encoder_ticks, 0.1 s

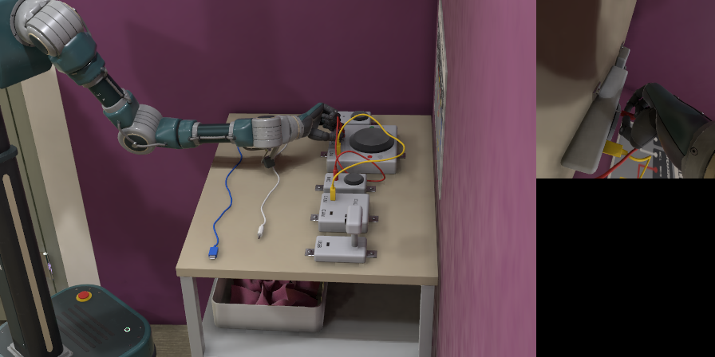R joints 24 7 57 78 53 -48 -147, 581 -564 863, 61 -73 -31, 78 62 8, 0, tips 15 37 105, 18 57 108, 7 45 63, -10 43 56, -22 42 51. Torso joints 718. Base. Camera -860 -1865 1981, 56 63 -54, 72 -70 -6
2320,2123,2701,2931,2647,1498,380,0,15,37,105,18,57,108,7,45,63,-10,43,56,-22,42,51,718,0,0,2048

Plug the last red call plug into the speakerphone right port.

2304,2135,2679,2934,2627,1496,435,0,19,50,98,21,43,99,7,45,63,-10,43,56,-21,42,51,717,0,0,2048
